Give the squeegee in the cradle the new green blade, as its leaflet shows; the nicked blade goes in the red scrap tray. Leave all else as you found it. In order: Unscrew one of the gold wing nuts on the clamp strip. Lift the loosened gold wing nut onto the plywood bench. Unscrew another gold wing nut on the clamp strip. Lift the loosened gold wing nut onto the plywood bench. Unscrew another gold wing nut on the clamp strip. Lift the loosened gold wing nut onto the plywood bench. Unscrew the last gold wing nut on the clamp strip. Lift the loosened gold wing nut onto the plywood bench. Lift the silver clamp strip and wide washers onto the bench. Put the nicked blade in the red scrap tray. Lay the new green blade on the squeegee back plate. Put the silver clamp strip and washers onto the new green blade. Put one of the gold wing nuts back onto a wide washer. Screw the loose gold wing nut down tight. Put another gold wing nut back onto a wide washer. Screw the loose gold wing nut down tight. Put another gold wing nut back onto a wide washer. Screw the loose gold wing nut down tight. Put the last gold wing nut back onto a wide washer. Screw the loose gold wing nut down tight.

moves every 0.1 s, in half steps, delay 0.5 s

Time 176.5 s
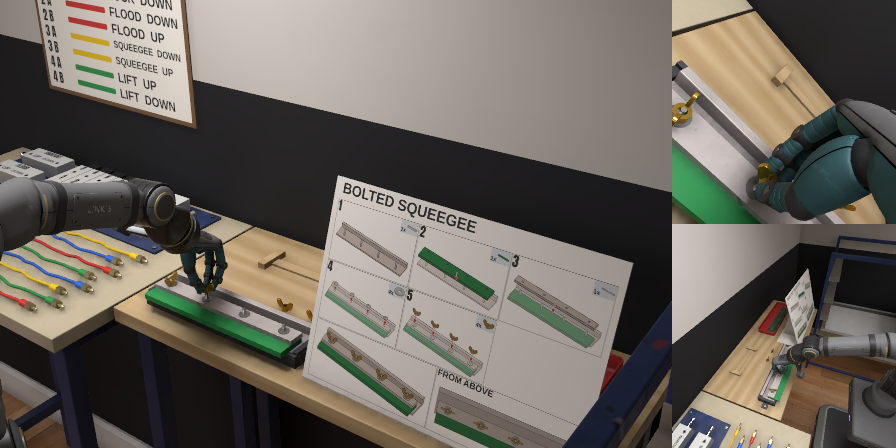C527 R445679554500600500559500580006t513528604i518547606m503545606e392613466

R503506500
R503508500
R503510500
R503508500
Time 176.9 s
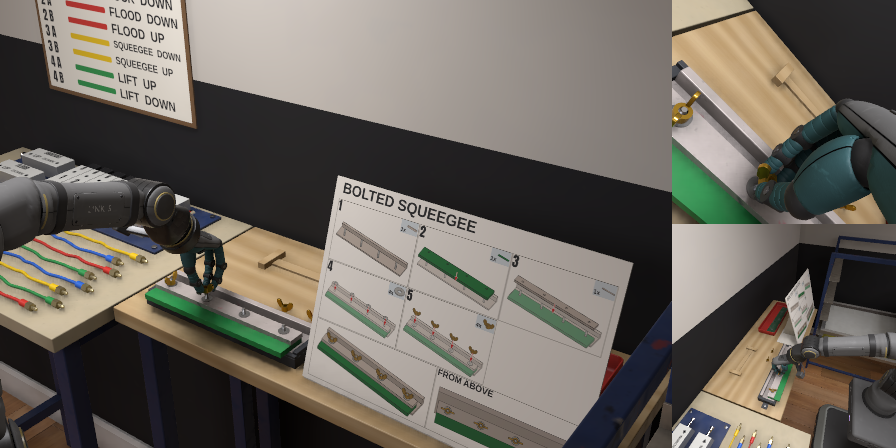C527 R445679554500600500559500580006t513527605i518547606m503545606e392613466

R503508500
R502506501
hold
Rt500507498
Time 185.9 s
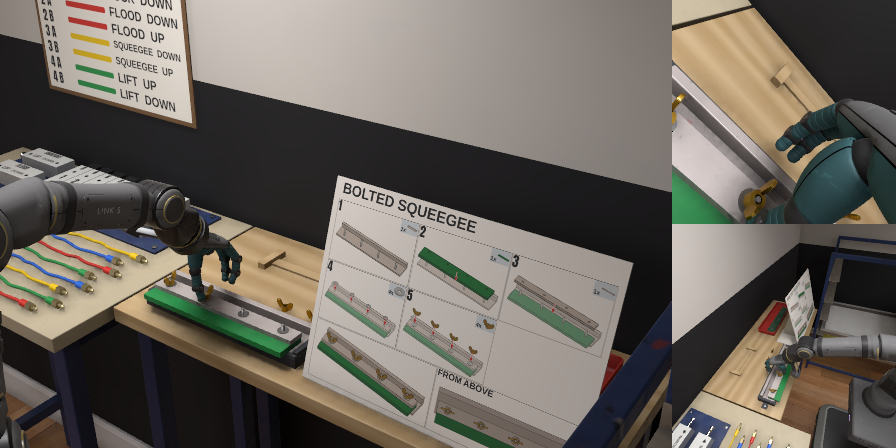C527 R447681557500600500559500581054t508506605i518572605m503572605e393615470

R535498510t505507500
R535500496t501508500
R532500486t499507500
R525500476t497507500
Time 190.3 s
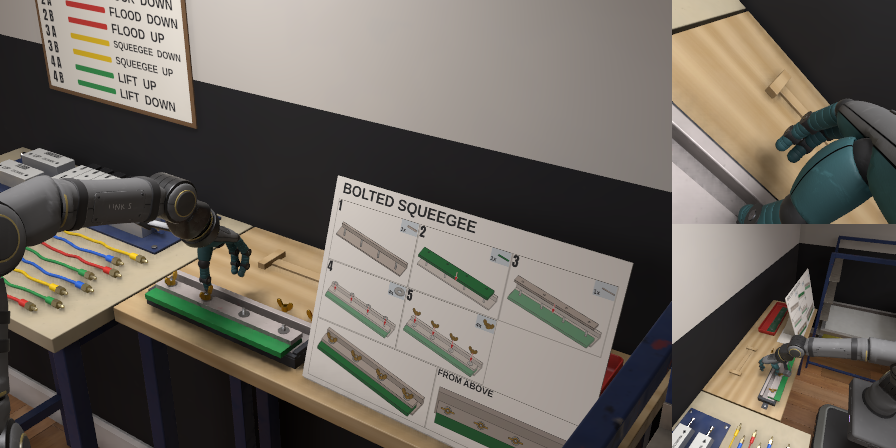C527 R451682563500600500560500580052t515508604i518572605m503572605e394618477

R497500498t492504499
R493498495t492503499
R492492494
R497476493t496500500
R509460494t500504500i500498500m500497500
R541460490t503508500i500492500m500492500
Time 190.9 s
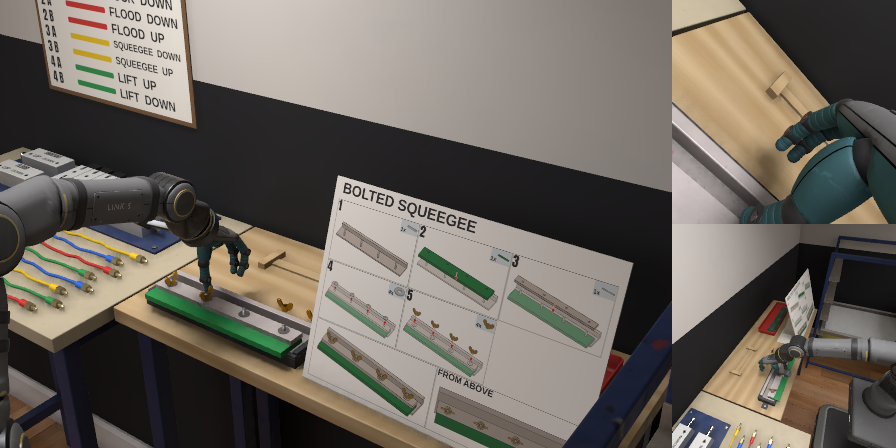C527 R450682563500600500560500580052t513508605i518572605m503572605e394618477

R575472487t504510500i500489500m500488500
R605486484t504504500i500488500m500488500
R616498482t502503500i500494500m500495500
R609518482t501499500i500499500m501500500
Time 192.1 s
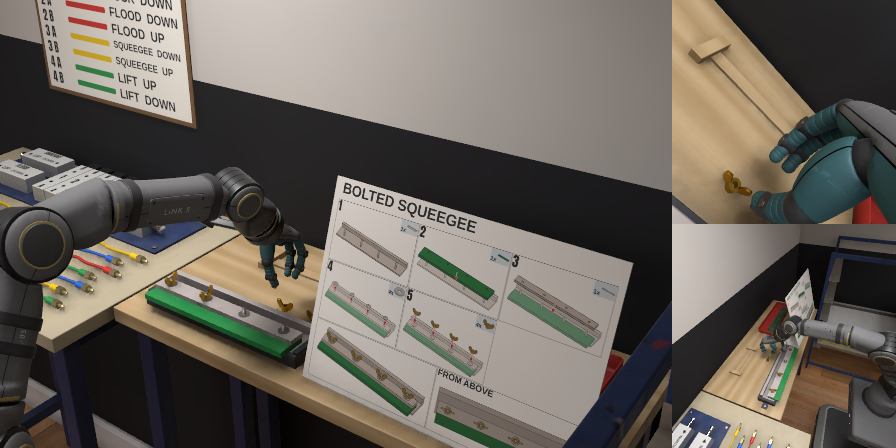C527 R476680558500600500559500580026t513521604i518558605m503560605e407622482

R499502502i500502500
R494514508t500497501
R490530515t500499501m500499500
R491540513i500501500
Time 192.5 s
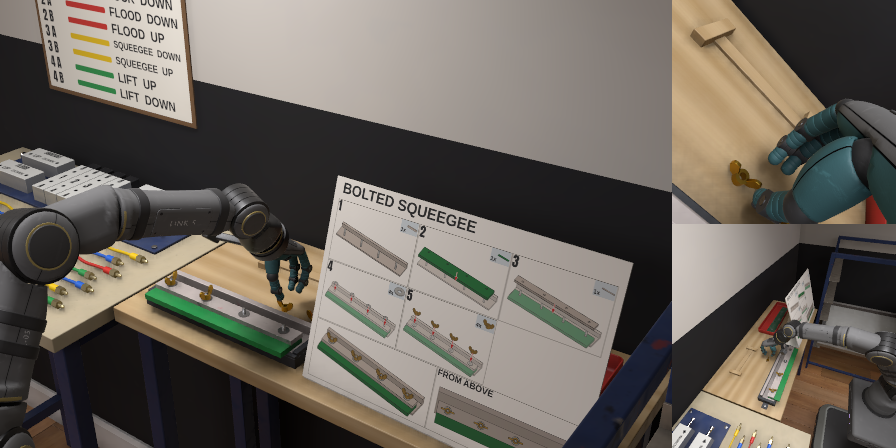C527 R477685558500600500559500580023t513522604i518556605m504558605e408623483

R494538508
R499526502
hold
hold
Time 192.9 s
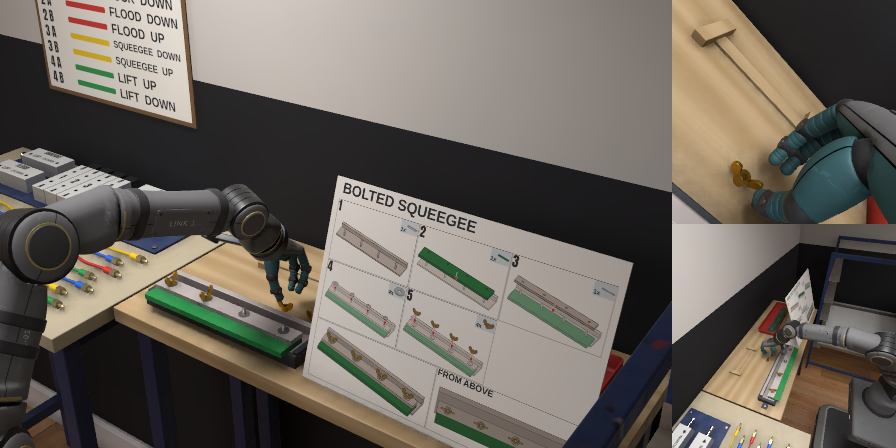C527 R477686559500600500560500580024t513521604i518557605m504558606e408623483

Rt500504500i500498500m500496500
Rt500506500i500495500m500494500
Rm500494500
Rt500506500i500495500m500494500
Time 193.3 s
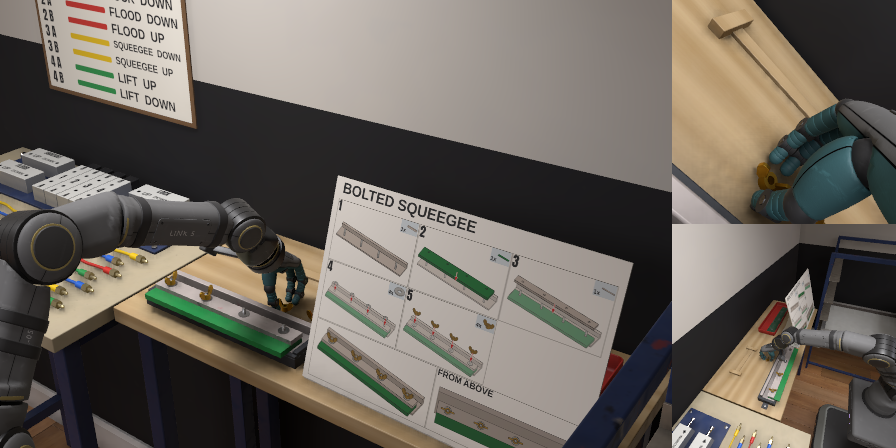C527 R475693560500600500559500580024t513521605i518557605m504557606e408625485

Rt500505500i500495500m500494500
Rt500505500i500495500m500494500
Rt500501499i500495500m500499499
Rt500502499i500497500m500498499
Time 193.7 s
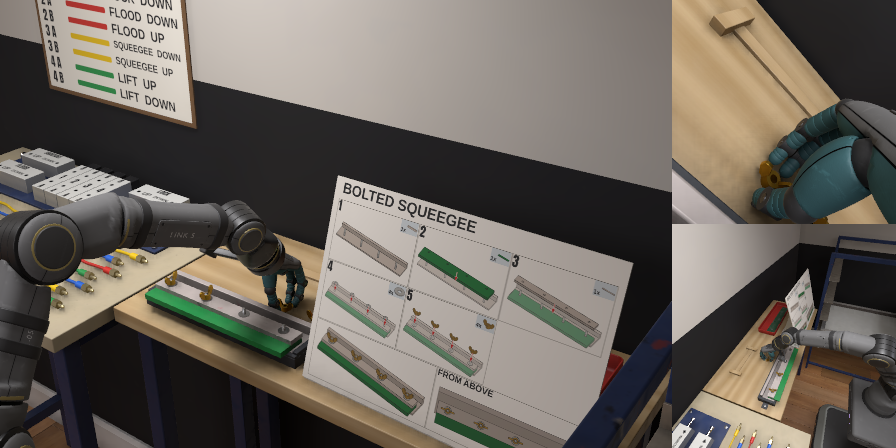C527 R475693560500600500559500580019t513524605i518556605m504554606e408625485

Rt500507498i500498499m500497498
Rt501510497i500497498m500496498
Rt500508498i500499499m500497499
Rt500506498i500498499
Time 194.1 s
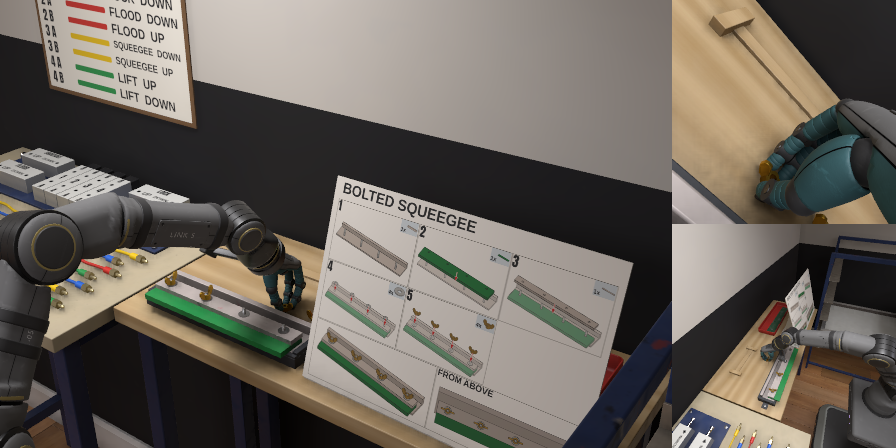C527 R475693560500600500560500580008t513529605i518550605m503548606e408625485

hold
hold
R500482500
R500460497
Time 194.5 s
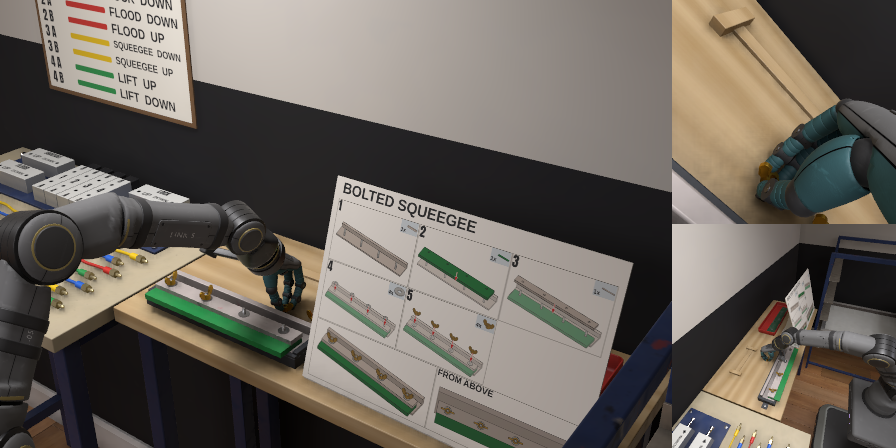C527 R475693560500600500560500580006t513530605i518548605m503548606e408625485

R493434490i499497499m500496499
R482420477e475474470
R465428453
R448450431m501496498
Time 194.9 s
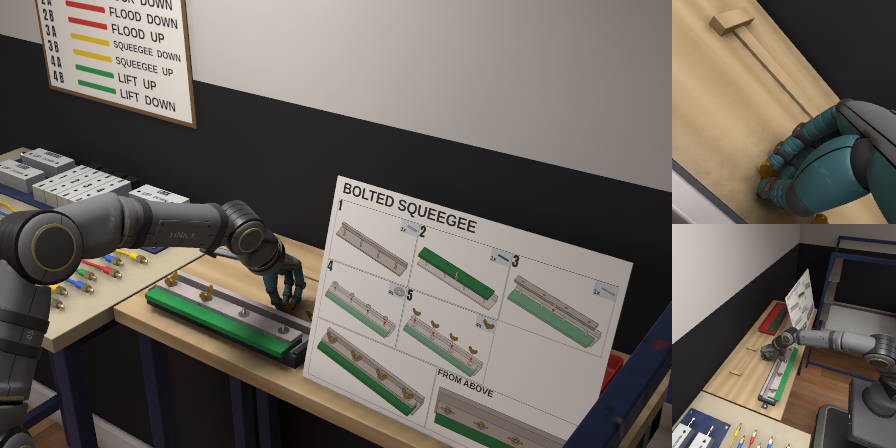C527 R475693560500600500560500580006t513530604i518549605m503548606e408625485

R442476419t500507499i500496499
R444494423t500507498
R459510444t500508498
R474518467
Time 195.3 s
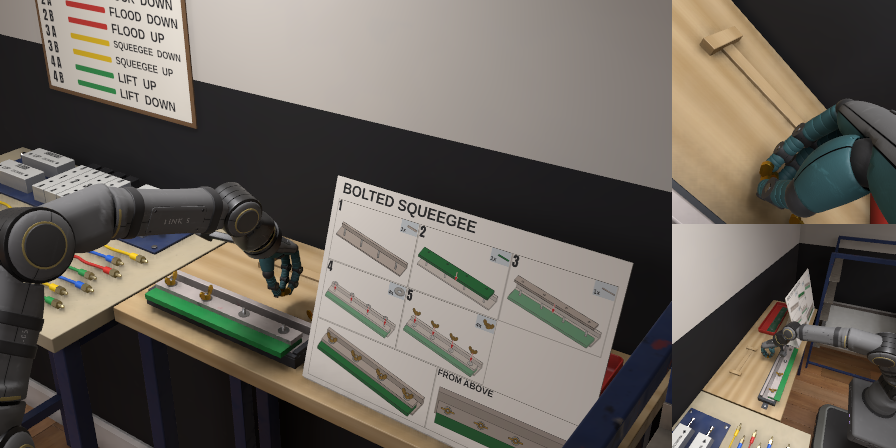C527 R474683559500600500560500580006t513530604i518549605m503548606e406622482

R488516486
hold
hold
hold
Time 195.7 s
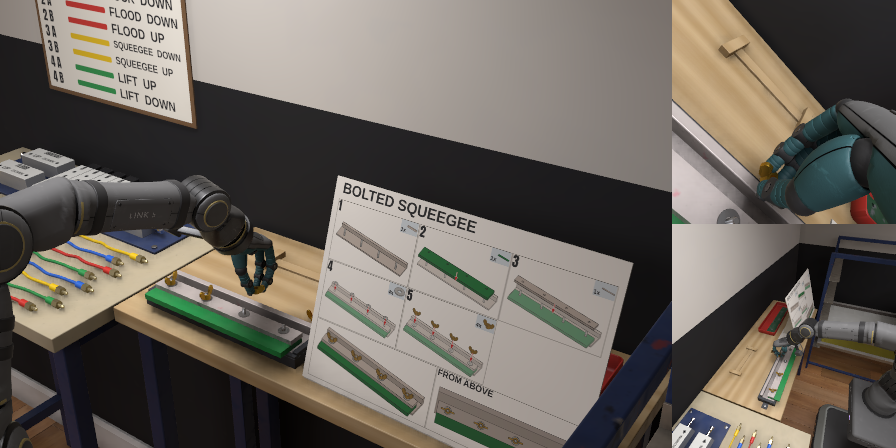C527 R464676546500600501560499580006t513530605i518548605m504547606e400613466

hold
R503502500
R503506500
R503510500
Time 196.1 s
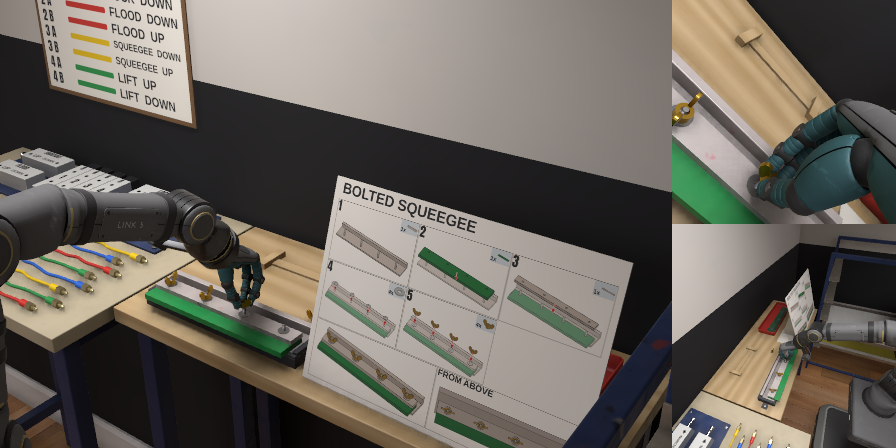C527 R461679542500600500560500580006t513530605i518548605m504548606e399611460

R502510501
R502508501
R502508501
R501508498
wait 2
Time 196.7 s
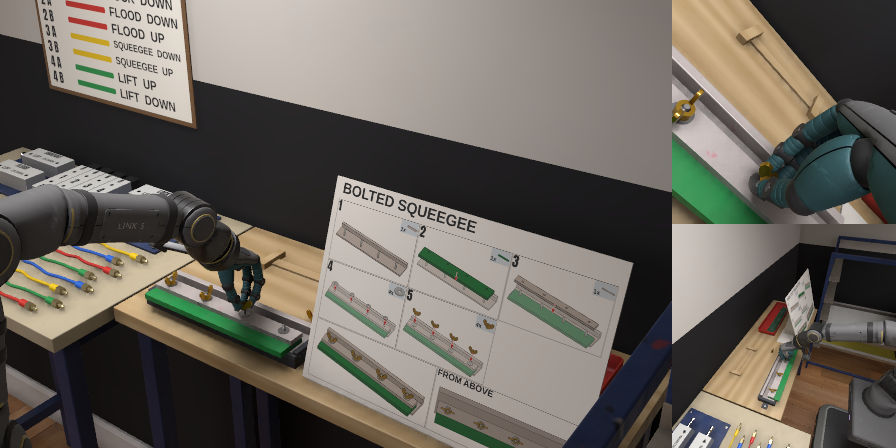C527 R461680542500600500560500580006t513530605i518548605m504548606e399612461

hold
R503502502t500504499i500498499m500498499
R505502503t500501500i500499500m500499500
R505500506t500499500i500501500m500501500
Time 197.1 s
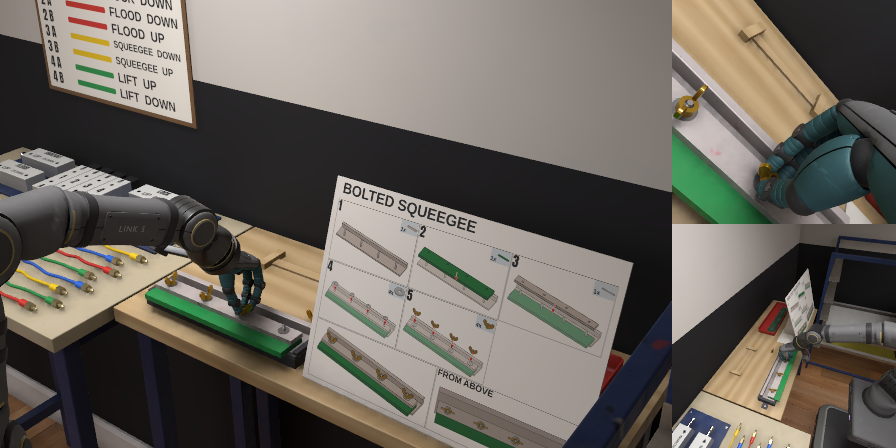C527 R461682542500600500560500580005t513530605i518548605m504547606e399612462

R507500507t500499499i500503500m500502500
R509500509t500499499i500504500m500504500
R509498509t500500499i500504500m500504500
R510496510t500496499i500508500m500509500
R510496510t500491499i500513501m500513500
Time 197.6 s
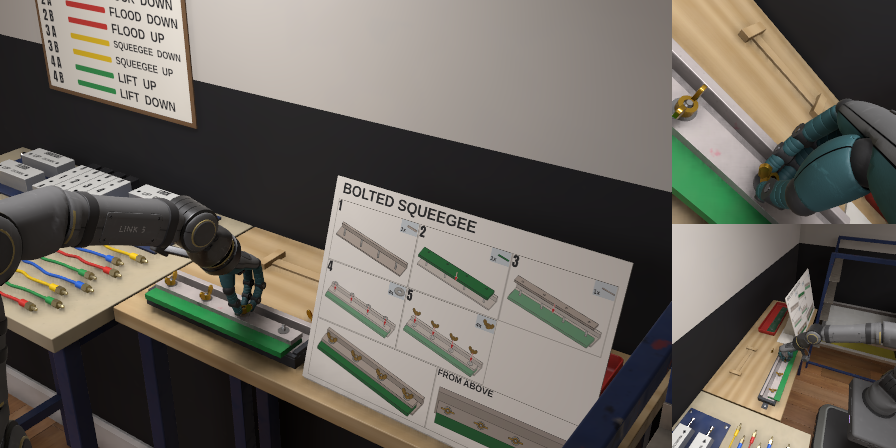C527 R461682542500600500559500580007t513528605i518548605m504547606e399612462

R510498510t500485498i500517500m500517499
R509496509t500483498i500516500m500516500
R508496506t500488499i500509500
R507496507t500497500i500504500m500505500
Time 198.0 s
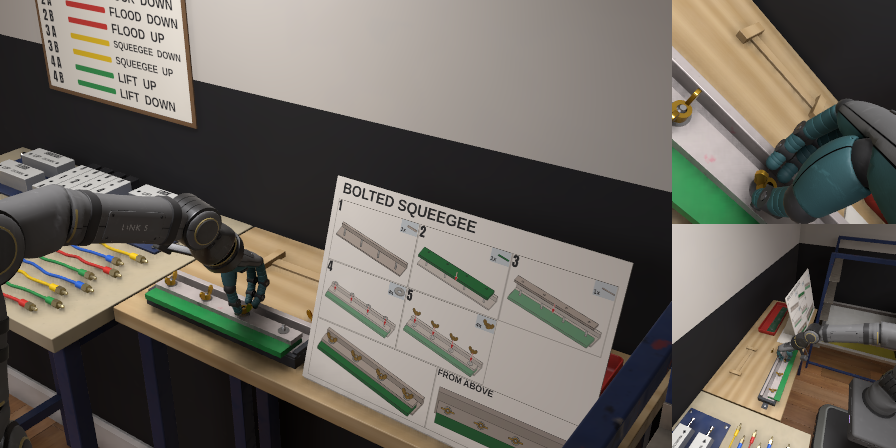C527 R462681543500600500559500580017t513522605i518552605m504551606e399612464

R500498514t500502501
R491500523t500503501
R492500531
R503500534
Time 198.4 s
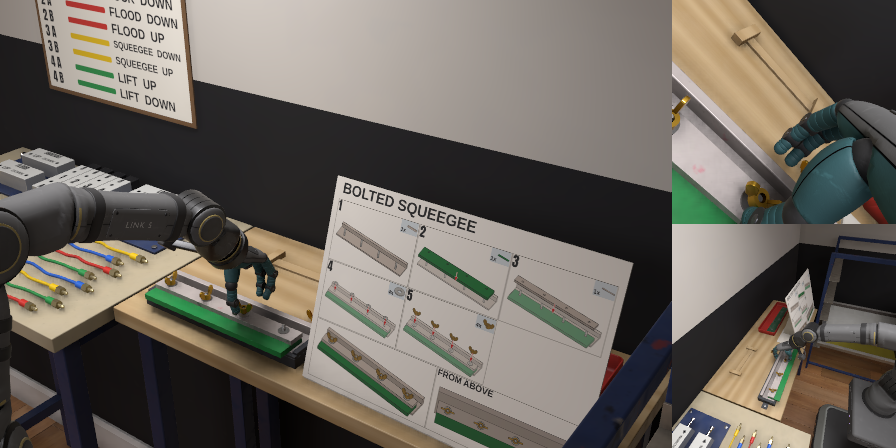C527 R463681545500600500560500580052t513505604i518570605m503570605e400613466

R518500530t500502500
R527500521
R533500509t501506500
R534500497t500507500
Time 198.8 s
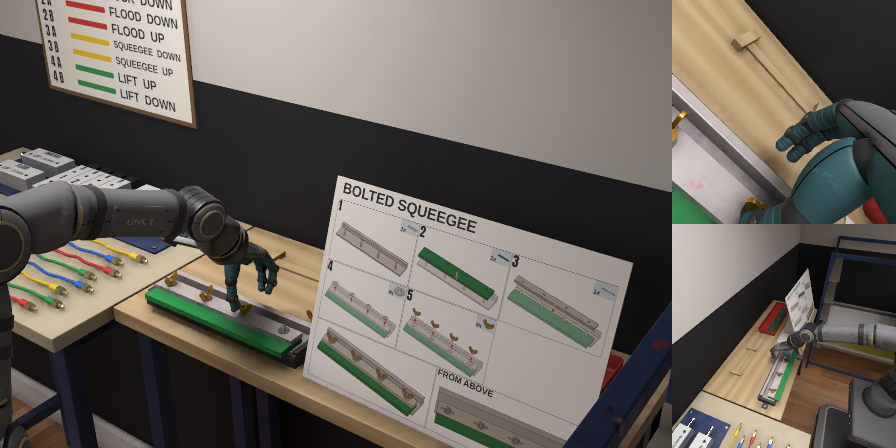C527 R463681548500600500559500580055t513505604i518572605m503573605e400614468

R530500485
R525500476t498505500
R513500468t497503500
R502500467t496501500
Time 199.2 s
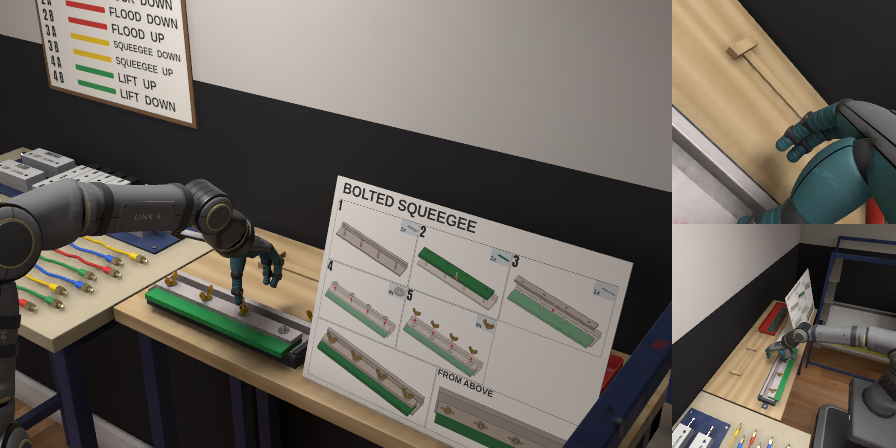C527 R466681553500600500560500580058t513502604i518572605m503573605e400616473

R489500467t496499500
R481500472t496496500
R472500480t497495500
R470500491t498493500
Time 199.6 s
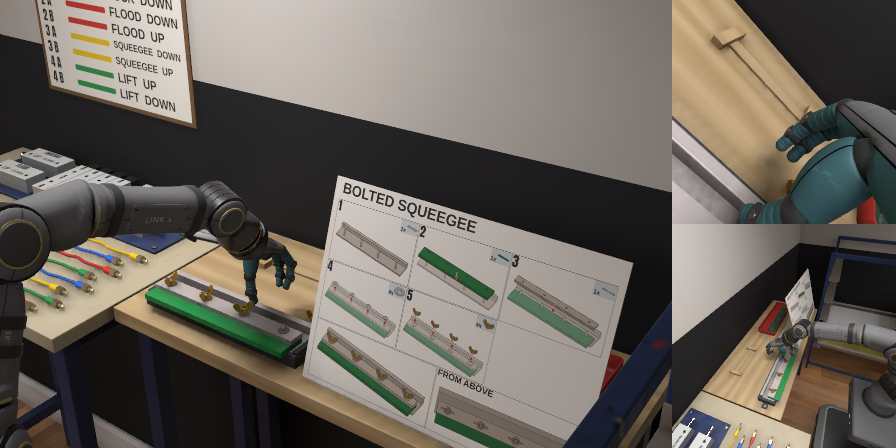C527 R470681550500600500560500580050t515510604i518572605m503573605e403617474

R468500504t500493500
R472500515t502493500
R481500523t503494500
R489500529t505495500
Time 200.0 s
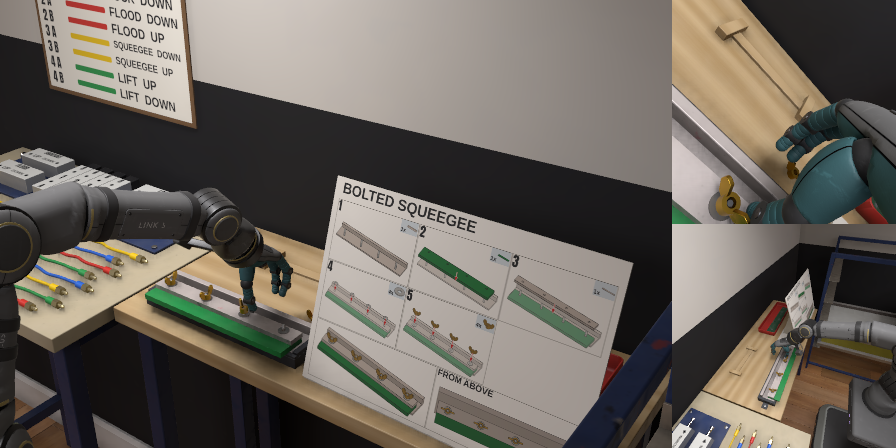C527 R468681545500600500560500580048t511512604i518572605m503573605e402614469

R500500534
R510500534t507499501e498514538
R521500530t507502501
R527500521t506505501
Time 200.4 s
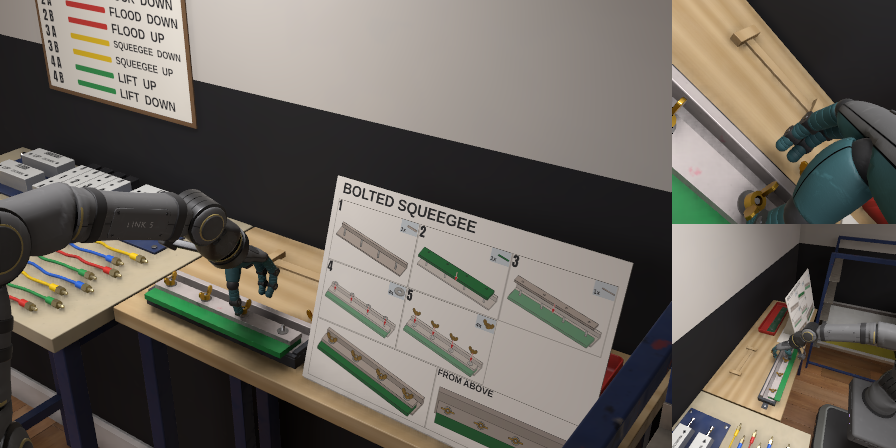C527 R463681545500600500559500580054t508506604i518572605m503573605e400613466

R533500509t504508501
R536500498t502510501
R532500486t499510500
R523500477t497509500
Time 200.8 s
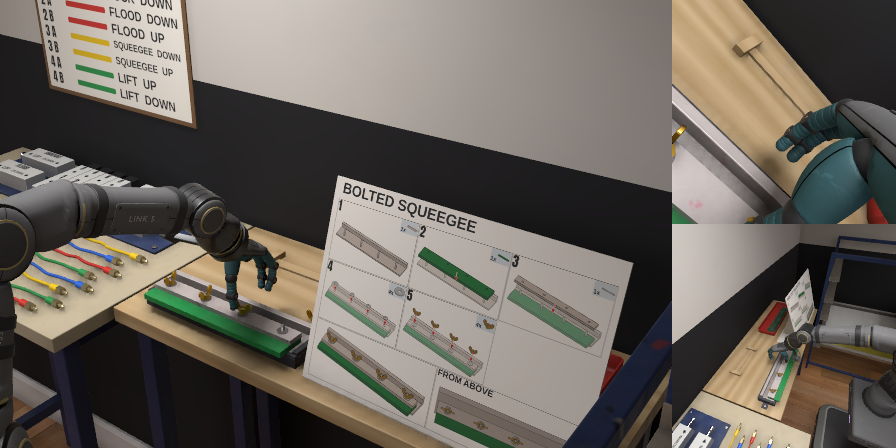C527 R463681551500600500559500581061t511499604i518572605m503573605e400615470

R513500468t495506500
R503500465t494503500
R492500467t494500500
R483500473t494498500
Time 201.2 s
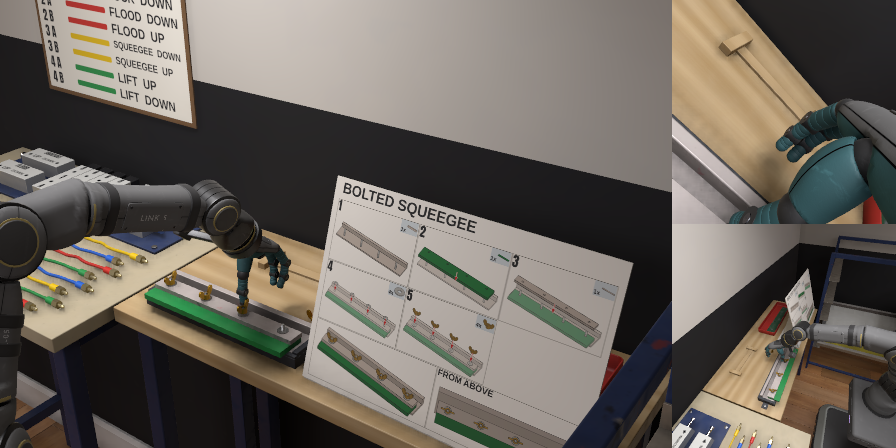C527 R468681552500600500560500580057t518503605i518572605m503573605e402617475

R474500481t495495500
R474500491t496493499
R497500505t498492499
R522500518t501492499
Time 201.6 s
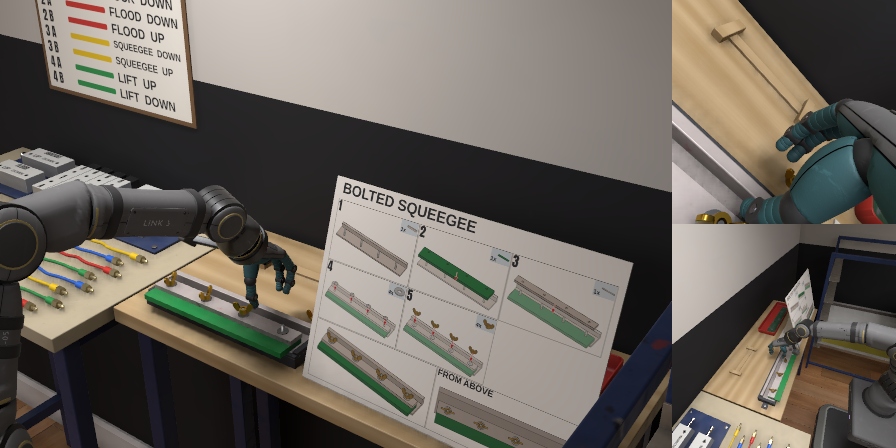C527 R470681547500600500560500580047t516513605i518572605m503573605e402616472

R526500519t502493500
Rt503498501
Rt502500501
R503498500t502502501
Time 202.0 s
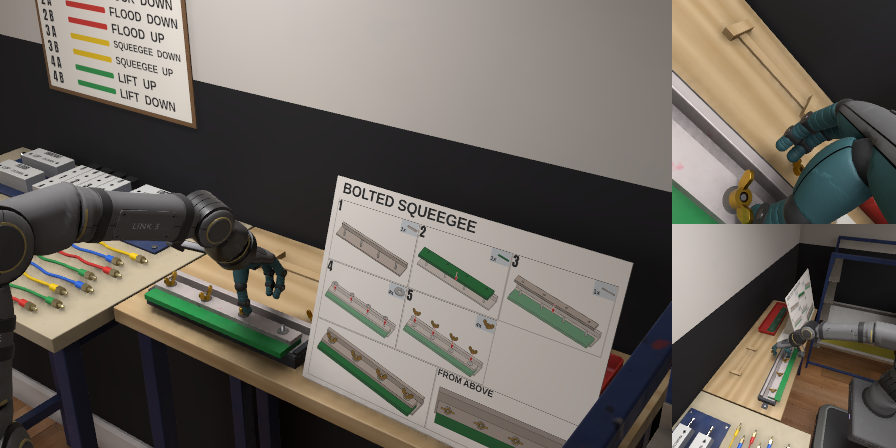C527 R466681544500600500560500580048t509511604i518572605m503573605e401613467

hold
R501500498t501501500
R490500490
R481500482
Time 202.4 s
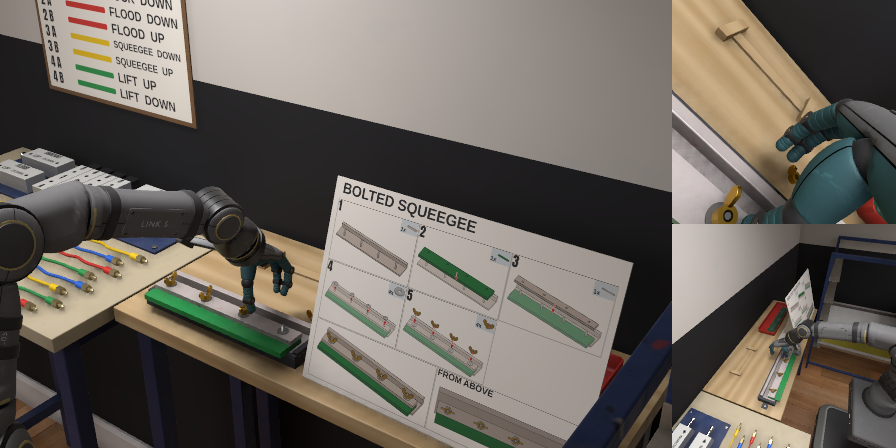C527 R469681547500600500559500580055t511504604i518572605m503573605e402615471

R472498485
R467500494
R469500510
R475500521t502497500
